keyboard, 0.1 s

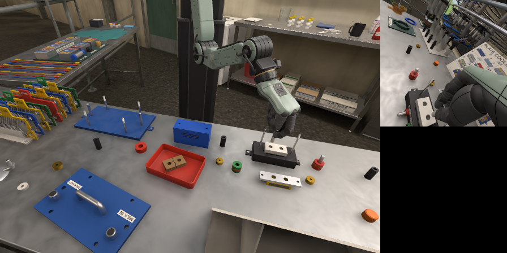R 289 392 489, 3 100 -5, 50 -6 -87, 0, tips 20 45 149, 30 61 150, 8 68 150, -13 51 69. Camera 518, 1 62 79, 100 -2 0

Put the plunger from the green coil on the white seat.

> f2 x1
